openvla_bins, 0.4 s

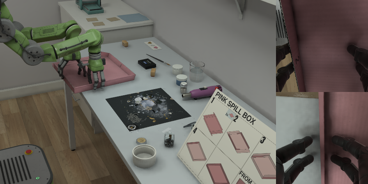R -214 -38 1912, -1 88 47, -48 -42 77, 30, tips 18 -23 147, 18 23 146, -18 23 146, -18 -23 147. L -360 -95 2019, -9 90 43, 90 -11 41, 86, tips 18 49 147, 18 -54 147, -18 -52 147, -18 70 146. Base. Camera 1651, 1 -88 -48

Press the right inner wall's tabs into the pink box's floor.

128 111 118 128 128 128 58 128 128 128 128 128 128 128 128 128 128 128 128 128 128 128 128 128 128 146 128 128 128 128 128 128 128 128 128 128 128 128 128 128 128
